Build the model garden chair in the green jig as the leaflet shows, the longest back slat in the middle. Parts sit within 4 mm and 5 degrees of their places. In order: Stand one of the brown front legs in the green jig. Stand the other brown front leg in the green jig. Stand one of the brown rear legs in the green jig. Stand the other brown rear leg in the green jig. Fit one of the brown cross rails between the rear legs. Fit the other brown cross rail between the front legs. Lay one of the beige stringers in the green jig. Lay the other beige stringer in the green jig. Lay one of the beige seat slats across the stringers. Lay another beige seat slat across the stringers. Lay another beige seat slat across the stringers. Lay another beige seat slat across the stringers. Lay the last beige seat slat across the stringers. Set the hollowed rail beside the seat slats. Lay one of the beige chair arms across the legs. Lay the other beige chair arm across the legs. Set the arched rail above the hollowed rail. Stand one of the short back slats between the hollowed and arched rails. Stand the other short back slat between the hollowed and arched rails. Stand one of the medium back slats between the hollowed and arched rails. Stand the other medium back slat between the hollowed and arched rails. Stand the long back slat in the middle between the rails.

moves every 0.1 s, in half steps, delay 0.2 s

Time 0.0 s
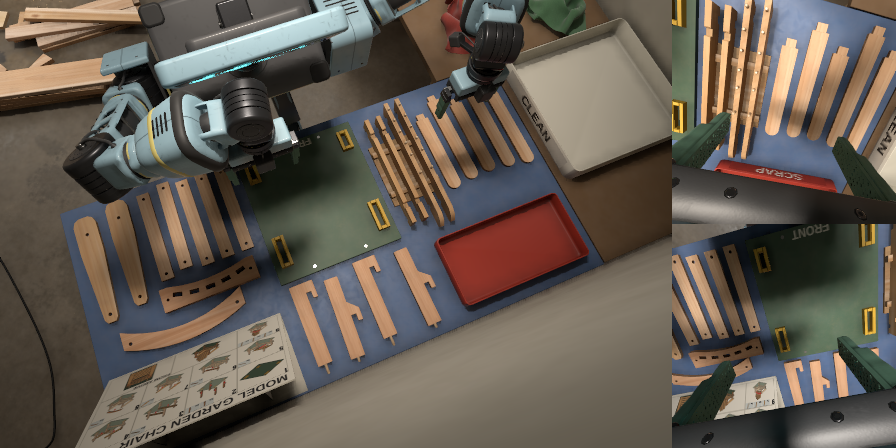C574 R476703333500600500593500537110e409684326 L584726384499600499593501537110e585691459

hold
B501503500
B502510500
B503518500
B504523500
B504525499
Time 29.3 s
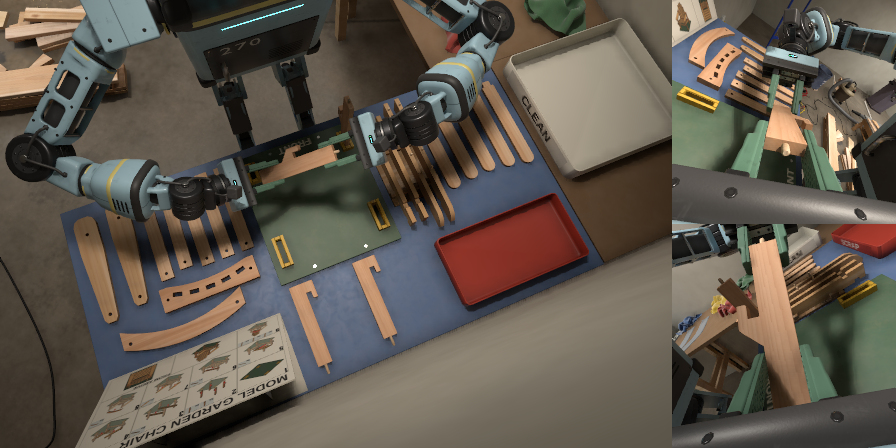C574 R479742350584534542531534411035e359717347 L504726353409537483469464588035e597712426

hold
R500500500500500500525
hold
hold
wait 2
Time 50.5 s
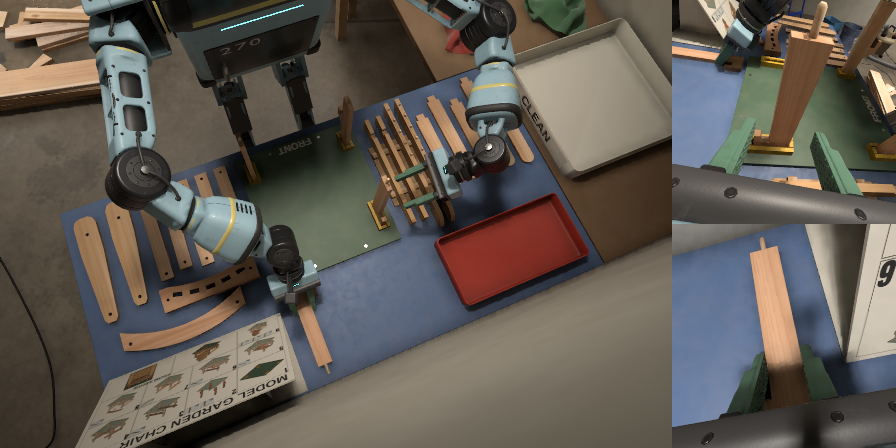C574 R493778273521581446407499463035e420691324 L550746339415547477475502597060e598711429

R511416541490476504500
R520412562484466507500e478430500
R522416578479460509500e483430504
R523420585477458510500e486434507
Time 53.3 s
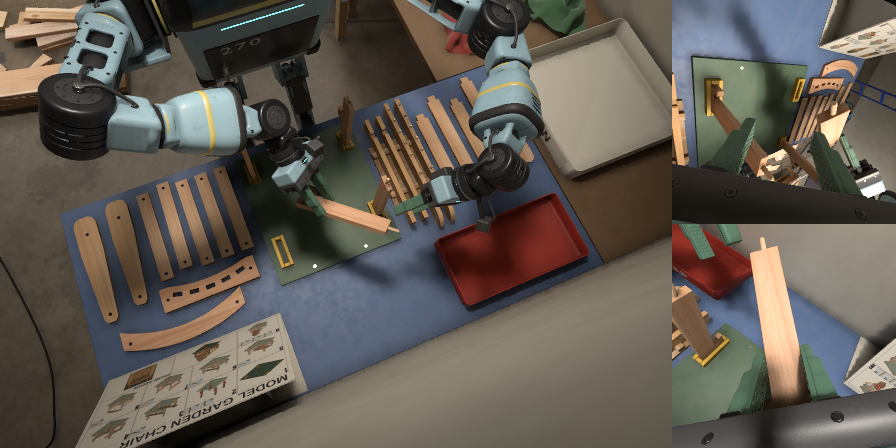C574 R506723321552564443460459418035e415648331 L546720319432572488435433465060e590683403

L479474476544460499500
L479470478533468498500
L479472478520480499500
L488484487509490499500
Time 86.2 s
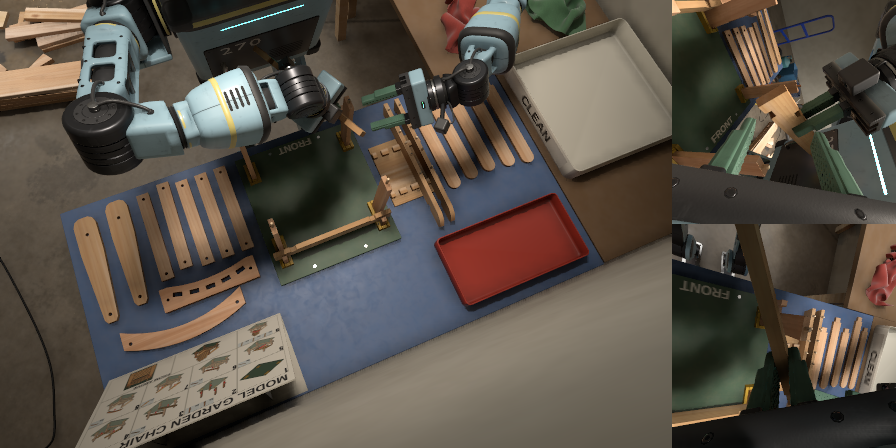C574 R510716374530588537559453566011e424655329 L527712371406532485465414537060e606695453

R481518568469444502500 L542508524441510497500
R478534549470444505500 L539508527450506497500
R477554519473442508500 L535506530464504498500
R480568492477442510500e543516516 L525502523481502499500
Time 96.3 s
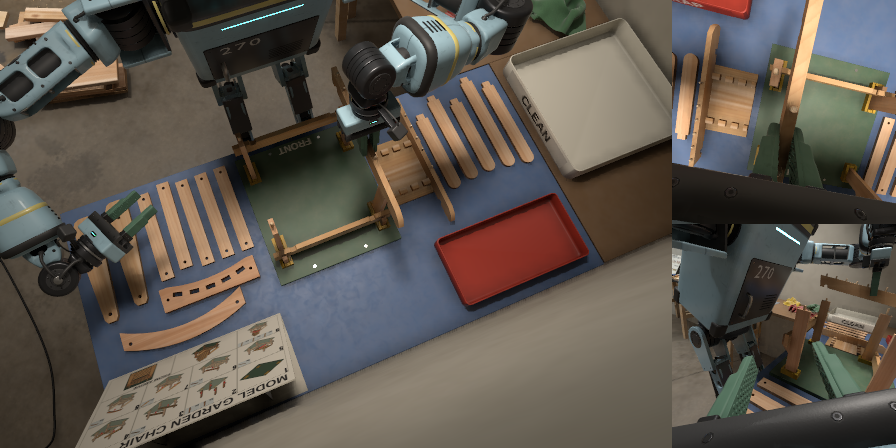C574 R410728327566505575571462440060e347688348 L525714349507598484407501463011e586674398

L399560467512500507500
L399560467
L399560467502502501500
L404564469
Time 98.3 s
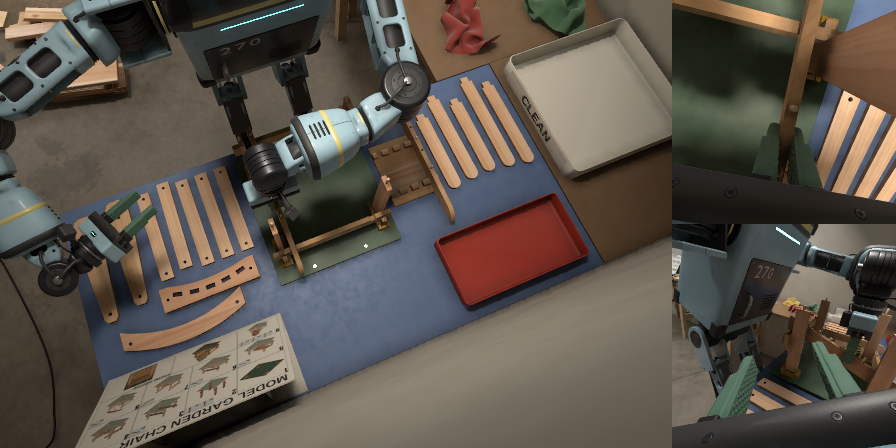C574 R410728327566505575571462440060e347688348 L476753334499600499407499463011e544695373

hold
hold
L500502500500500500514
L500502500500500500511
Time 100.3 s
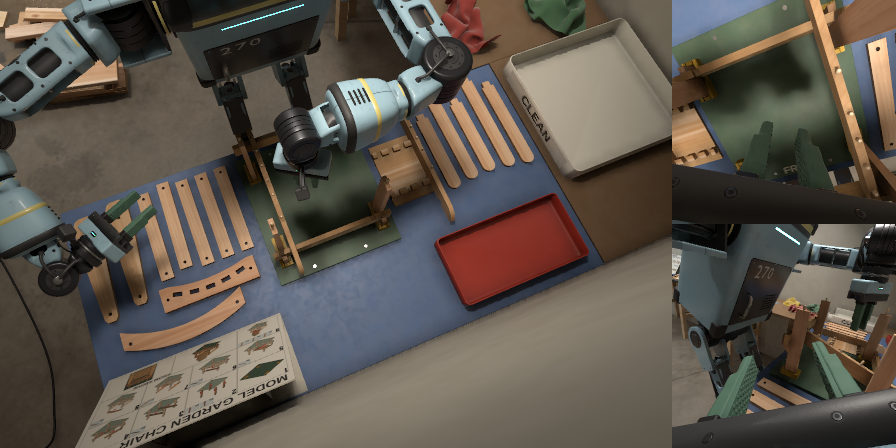C574 R410728327566505575570462440060e347688348 L497736342505600498403506525025e563684379

L564514522503564493500
L564514522503564493500
L562514523503564493500
L562516523503564493500
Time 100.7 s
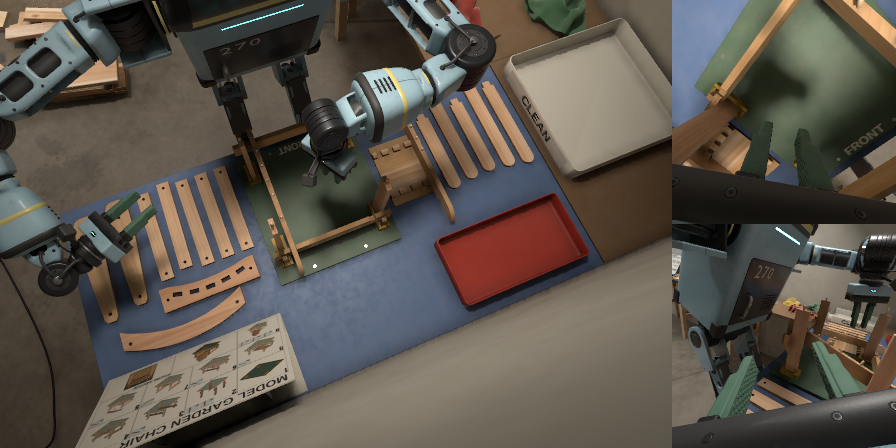C574 R410728327566505575570462440060e347688348 L512738347509600495427510567025e574684387

L562516523503564493500e547494548
L562516523503564493500
L562516523503564493500
L562516523501564492500
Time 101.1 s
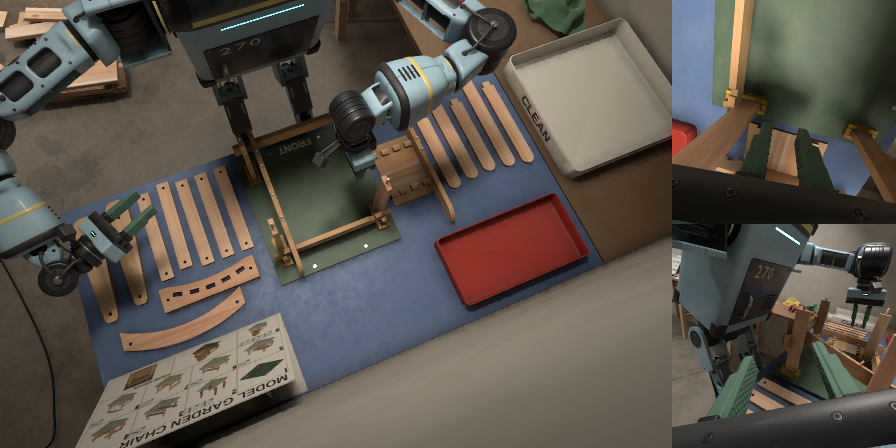C574 R410728327566505575570462440060e347688348 L525742352511599492468511594025e585684396

L562516523501564492500
L562516523502564490500
L559518524502564490500
L559518524502564490500
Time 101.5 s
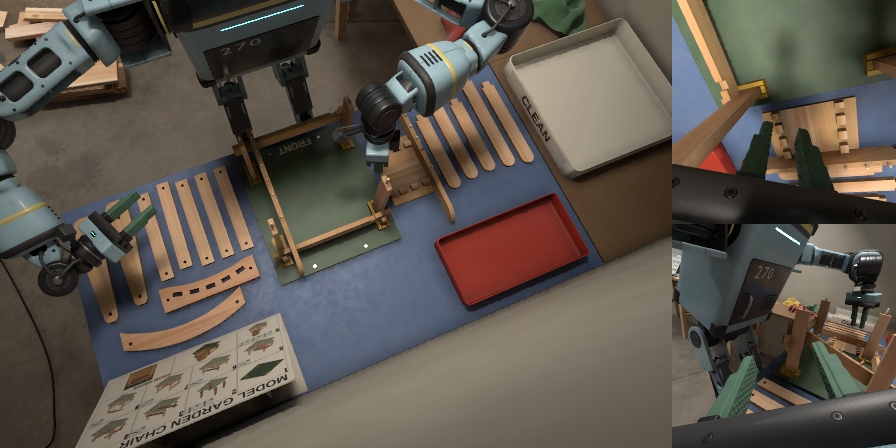C574 R410728327566505575570462440060e347688348 L539745357512598487517511598025e595684409

L560518527502564490500e528494570
L560518527500564489500
L560518527498562488500
L567524532498560488500
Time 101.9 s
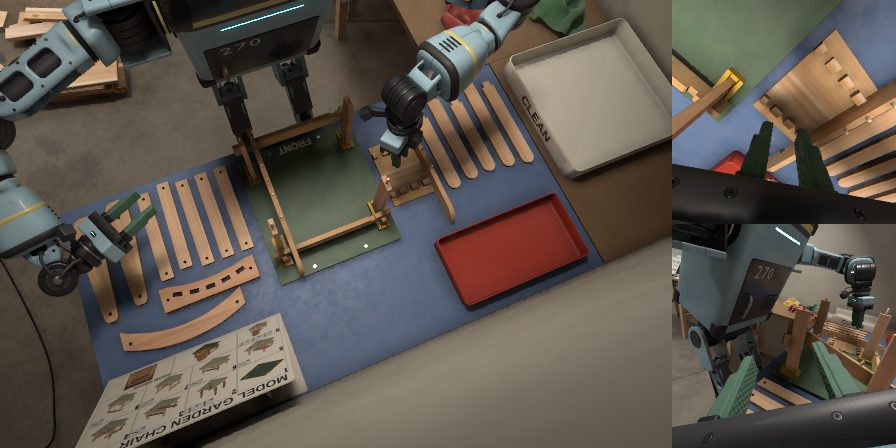C574 R410728327566505575570462440060e347688348 L553749362511598482562507578025e602684424

L569528533500552489500
L558532526501534492500
L540530519500516496500
L518518509
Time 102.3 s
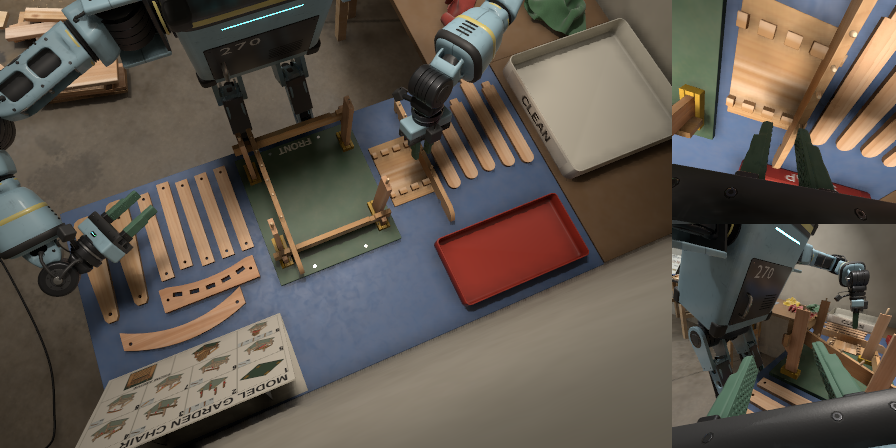C574 R410728327566505575571462440060e347688348 L567755369510597476590502544025e607685443

hold
L500500500500500500500
hold
hold
L500516500
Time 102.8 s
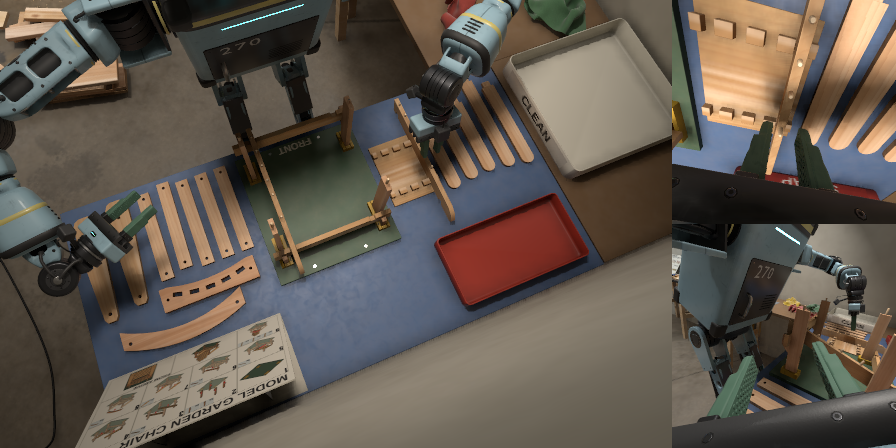C574 R410728327566505575571462440060e347688348 L572759371510596475593500537025e607686448

L500532500
L500538500
L501534498
L500530500
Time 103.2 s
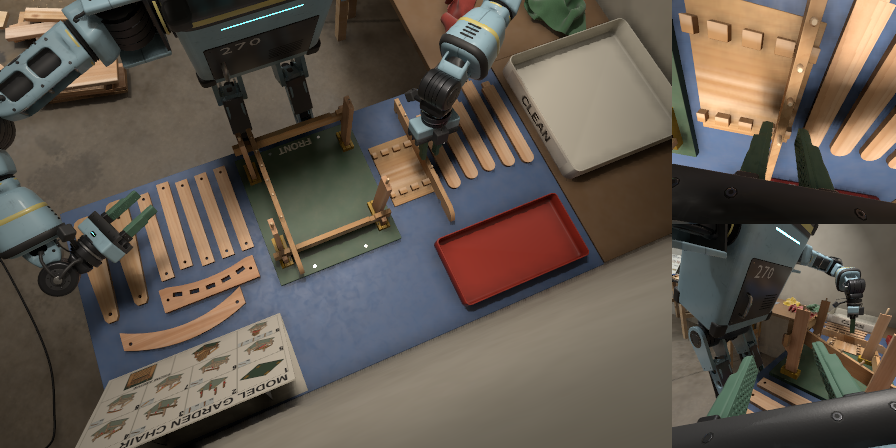C574 R410728327566505575571462440060e347688348 L572763371510596475593500537025e607688447

L500530500e499504491
L500530500
L500526500
L499516502
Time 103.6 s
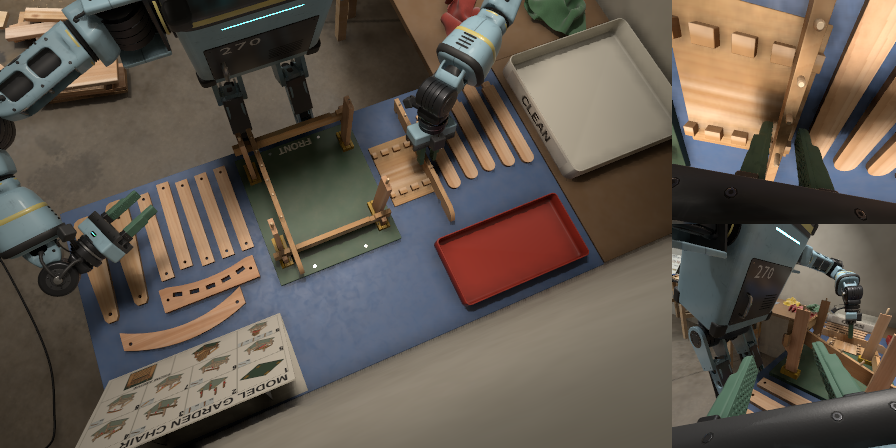C574 R410728327566505575571462440060e347688348 L573770371510596475593500537025e607690445

hold
hold
L500500500500500500475
hold
hold
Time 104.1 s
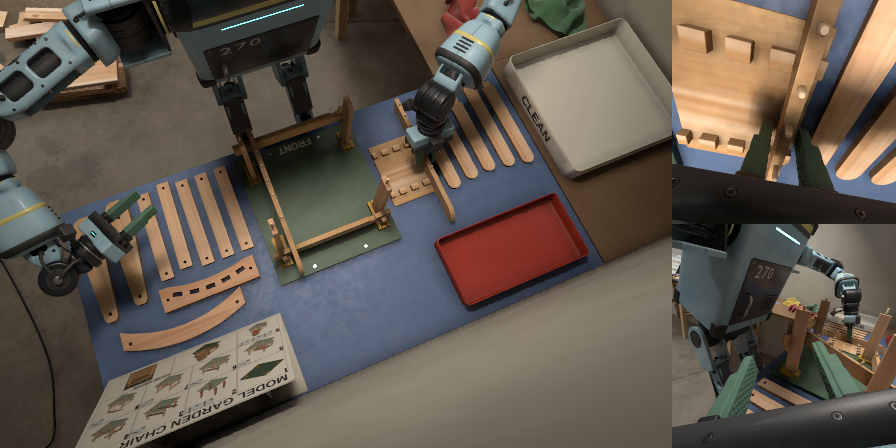C574 R410728327566505575571462440060e347688348 L572773371510596475593500537025e606691445

hold
L500496500
L500480500
L499460497
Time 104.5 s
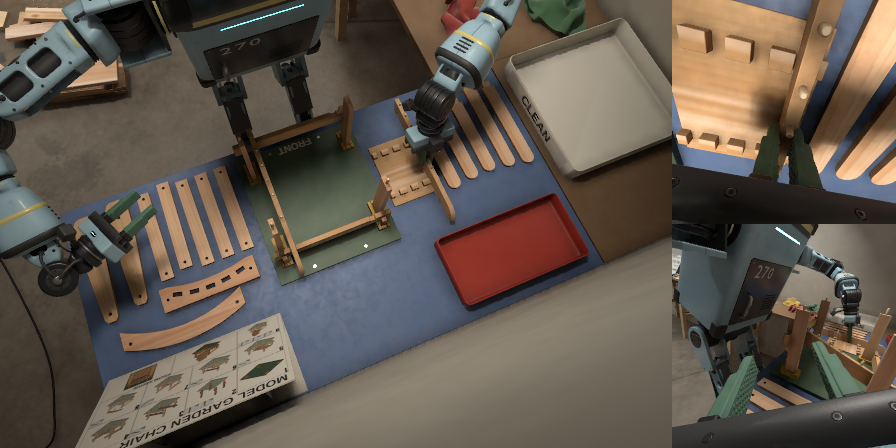C574 R410728327566505575571462440060e347688348 L572773371510596475593500537011e606691445

L497444497
L494434493
L485420483
L475408470
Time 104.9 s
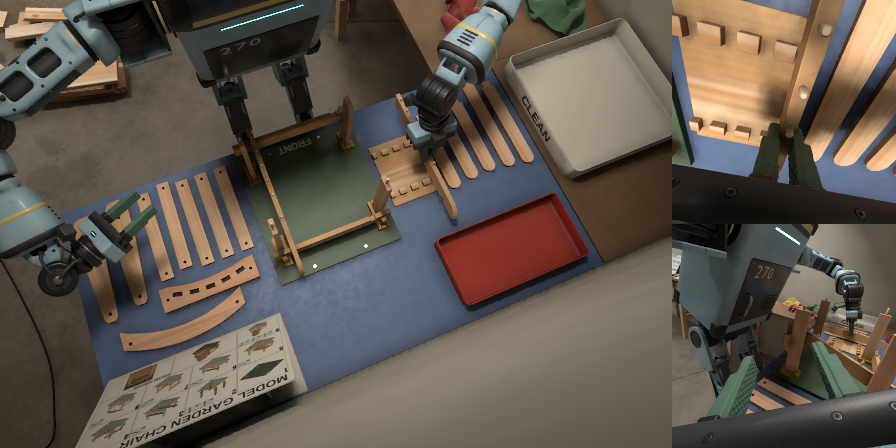C574 R410728327566505575571462440060e347688348 L572765371510596475593500537011e607688446

L469406466e495462459
L466414467e494460456
L472432473
L480452481
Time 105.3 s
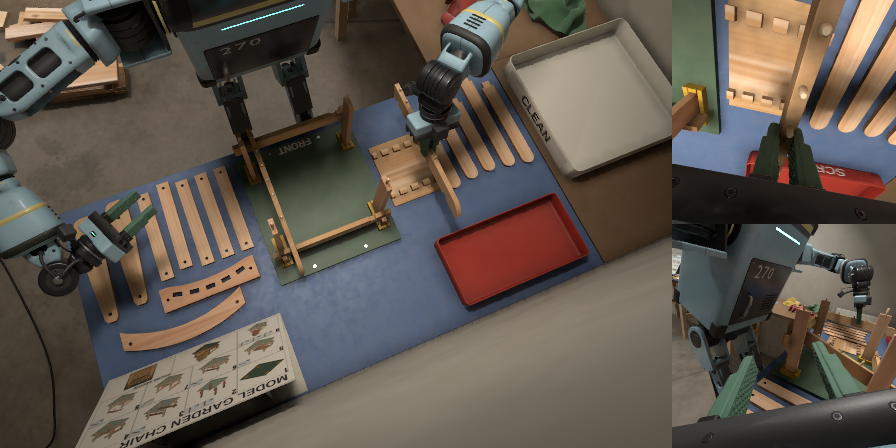C574 R410728327566505575571462440060e347688348 L568749367510596475593500537011e606682441

L489474489
hold
hold
L489480489
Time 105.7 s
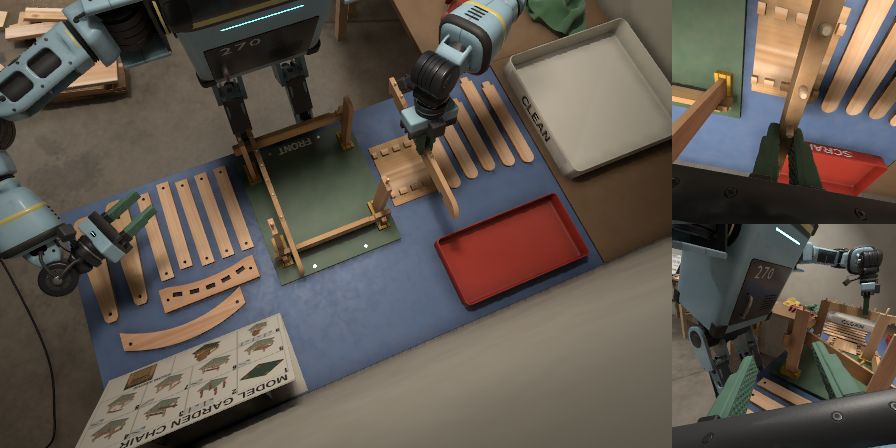C574 R410728327566505575571462440060e347688348 L562735361510596475593500537011e605677435

L474454479502500501500
L456432469507500503500
L443418466513500505500
L429414467517500507500e458444418
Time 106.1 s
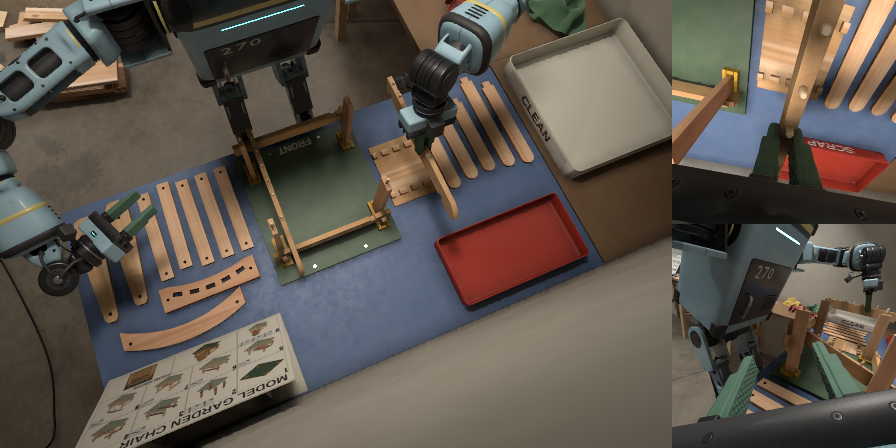C574 R410728327566505575571462440060e347688348 L560730359509597476593500537011e604675432

L420422469517500507500e451442419
L407444475517500507500
L403472479515502506500
L416516489513502505500
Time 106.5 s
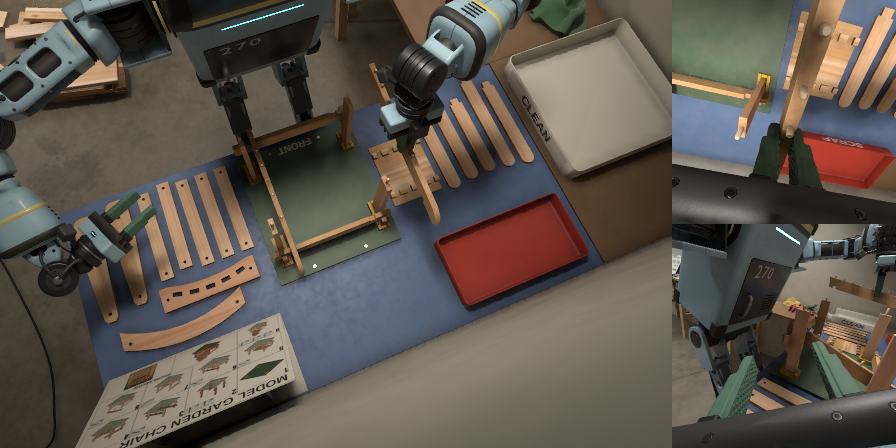C574 R410727327566505575571462440060e347688348 L545712352505599487593500537011e595664415

L437558500513500505500
L460592507508500506500
L477610510505500504500e499550482
L490616513e504552491
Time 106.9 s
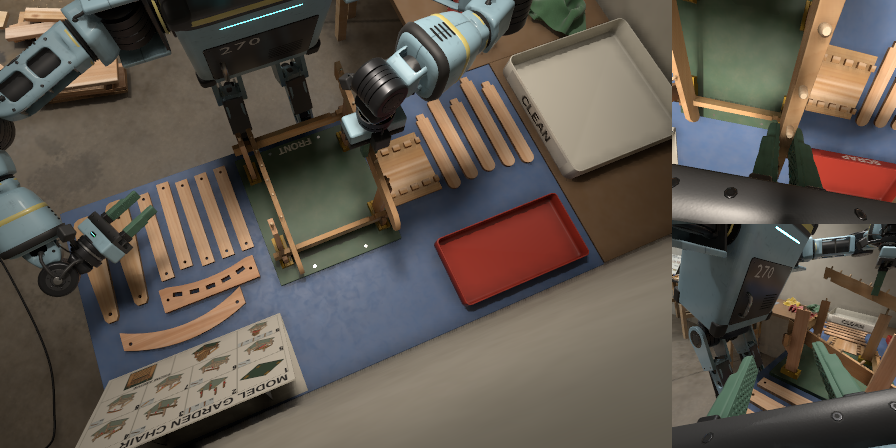C574 R410728327566505575571462440060e347687348 L526715350501600499593500536011e585664400

L501608513e507552499
L508586512
L511562509
L507532505
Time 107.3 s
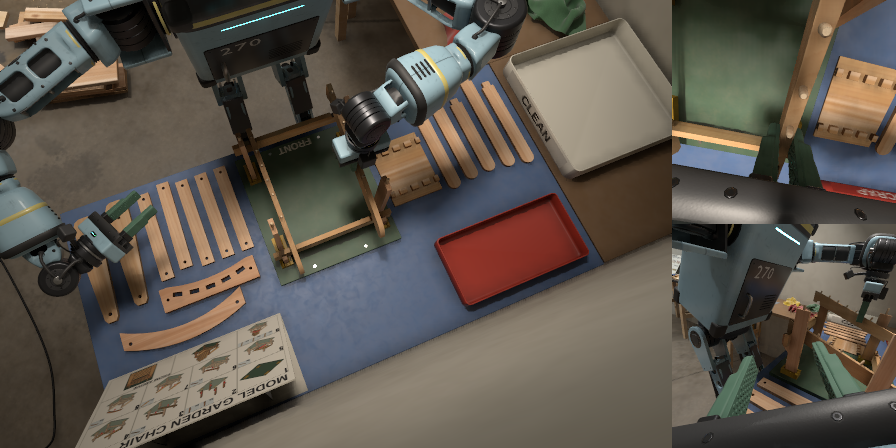C574 R410728327566505575570462440060e347688348 L524739352499600501593500537011e586675397

L502510501
L500500500
hold
L500500500
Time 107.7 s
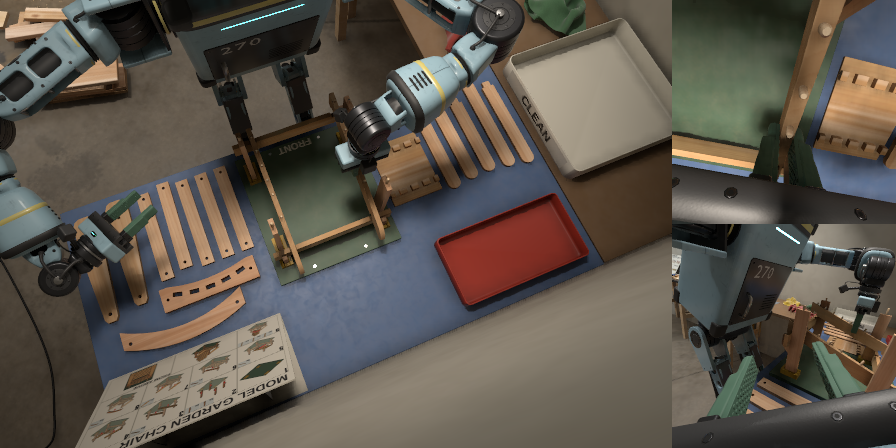C574 R410728327566505575571462440060e347688348 L525748354499600501593501537011e587680398

L500506500502498501500
L500514500
L500518500
L500516500
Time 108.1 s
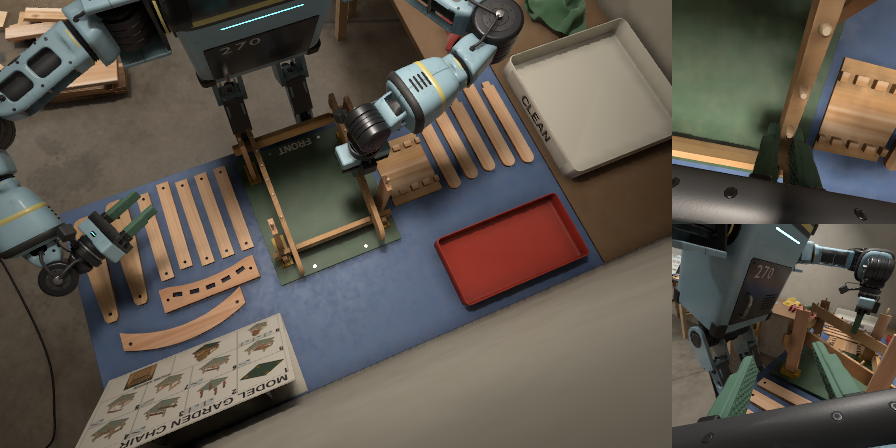C574 R410728327566505575571462440060e347688348 L525749354499600501593501537011e587680398

L500516500
L500516500
L500518500
L500516500
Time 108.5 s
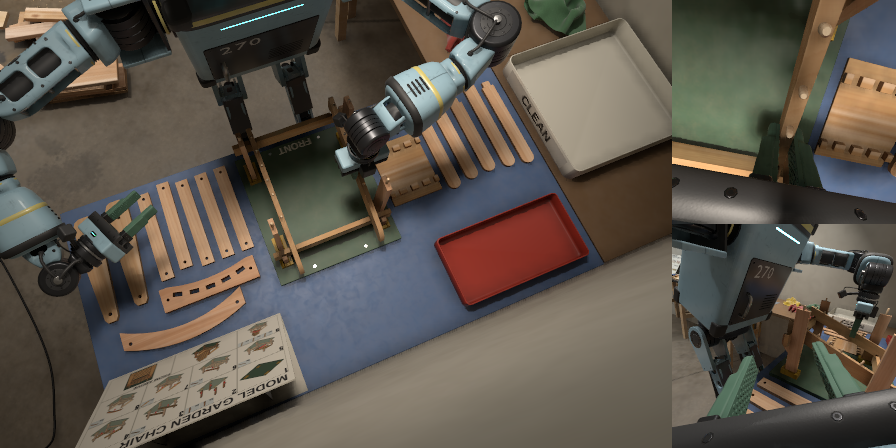C574 R410728327566505575571462440060e347688348 L525753354499600502593501538011e587682398

L500510500
hold
hold
L500500500500500500515
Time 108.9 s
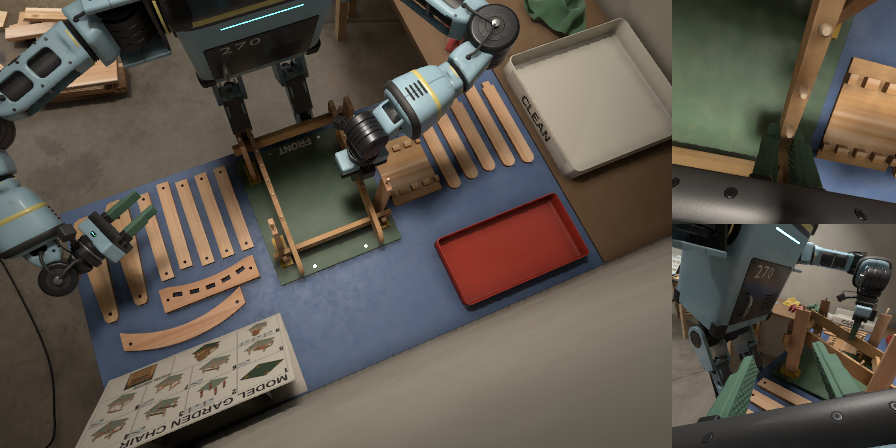C574 R410728327566505575571462440060e347688348 L525755353499600501593501538011e586684398

L500500500500500500511
hold
hold
R504502502499500502482 L500496500
R519510508500502511500 L500478500
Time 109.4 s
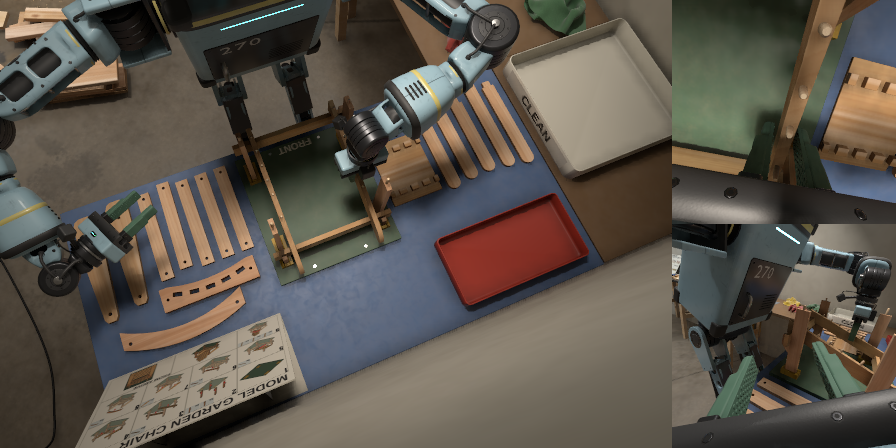C574 R410728327566505575571462440060e347688348 L525755353499600501593501538022e586684398

R537516515502504522500 L500458500
R543522517504510538500 L499444502501498503500
R541526515506514554500 L500440504503496508500e508468512
R538526513505518561500 L505448519511486522500
